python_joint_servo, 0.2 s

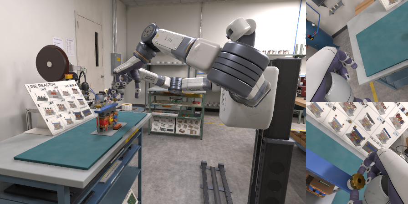R joints 81 19 -62 64 48 -78 39, 749 -122 1013, 2 2 -100, 100 -1 2, 18, tips 16 24 107, 17 68 108, 6 45 63, -10 43 56, -22 42 51. L joints 123 69 -97 114 81 -84 52, 516 325 1125, 0 0 -100, -99 -13 0, 45, tips 15 -6 124, 15 -88 126, 7 -44 74, -10 -40 66, -21 -39 60. Torso joints 648. Base. Camera 277 977 1223, 20 -96 -18, -98 -21 2
right.servo_j([1.422, 0.336, -1.081, 1.122, 0.829, -1.369, 0.688])
right.gripper.move(0.018)
right.move_thumb(0.016, 0.024, 0.107)
right.move_index(0.017, 0.068, 0.108)
right.move_middle(0.006, 0.045, 0.063)
right.move_ring(-0.010, 0.043, 0.056)
right.move_little(-0.022, 0.042, 0.051)
left.servo_j([2.146, 1.206, -1.699, 1.983, 1.417, -1.463, 0.899])
left.gripper.move(0.045)
left.move_thumb(0.015, -0.006, 0.124)
left.move_index(0.015, -0.088, 0.126)
left.move_middle(0.007, -0.044, 0.074)
left.move_ring(-0.010, -0.040, 0.066)
left.move_little(-0.021, -0.039, 0.060)
torso.move(0.648)
base.move(0.000, 0.000, 0.000)

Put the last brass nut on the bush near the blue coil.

right.servo_j([1.447, 0.344, -1.053, 1.103, 0.903, -1.354, 0.546])
right.gripper.move(0.033)
right.move_thumb(0.014, 0.014, 0.108)
right.move_index(0.015, 0.080, 0.107)
right.move_middle(0.006, 0.044, 0.069)
right.move_ring(-0.010, 0.041, 0.059)
right.move_little(-0.022, 0.040, 0.054)
left.servo_j([2.118, 1.013, -1.749, 1.894, 1.354, -1.469, 1.117])
left.move_little(-0.021, -0.039, 0.059)
